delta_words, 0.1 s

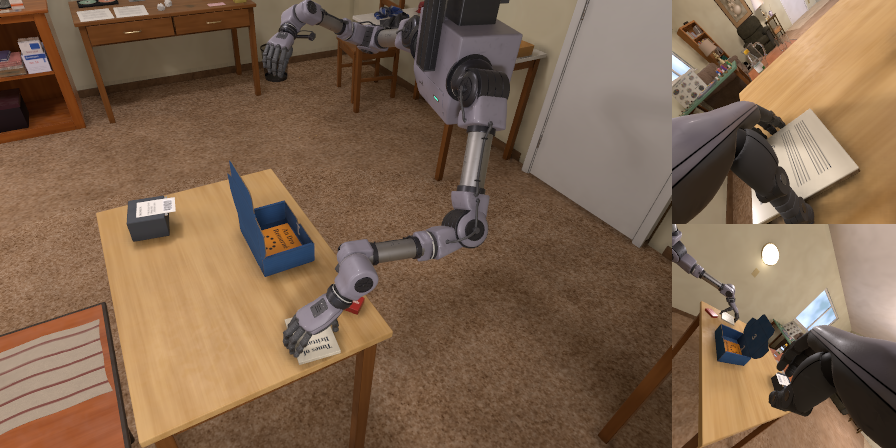R -182 595 1526, -21 89 -41, -15 -44 -89, 30, tips 15 24 125, 22 69 126, 5 69 125, -13 70 121, -33 70 109. L -44 931 689, -4 100 -2, 94 4 34, 96, tips 16 17 120, 26 -105 124, 5 -107 124, -16 -104 121, -39 -101 104. Base. Camera 1702, 1 64 77, 100 -2 0

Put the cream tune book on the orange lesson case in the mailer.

R right 0 close 1t500501500i500499500m500500500r500499500l500499500 L right 1 down 1 away 1 tipaway 0t500497502i499501500m500503501r501505500l501503502
